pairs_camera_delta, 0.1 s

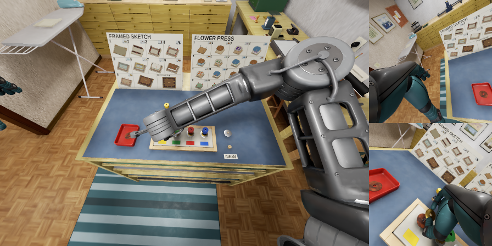R -103 25 567, 0 53 85, -16 -84 52, 13, tips 17 27 107, 18 65 108, 6 43 67, -10 40 59. L -412 -41 284, 0 53 85, 41 77 -49, 96, tips 15 12 123, 21 -106 124, 4 -106 125, -13 -107 122. Base. Head -24 58. Camera 1431, 0 -53 -85

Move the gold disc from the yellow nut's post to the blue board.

R: position x=+7 y=-9 z=-5 rotation rx=-0.1 ry=+0.1 rz=-0.1 grip=-13 thumb thumb_x=+0 thumb_y=+4 thumb_z=-2 index index_x=+1 index_y=-5 index_z=-2 middle middle_x=+0 middle_y=+0 middle_z=-2 ring ring_x=+0 ring_y=+1 ring_z=-1 | base forward=+0 left=+0 turn_left=+0.0
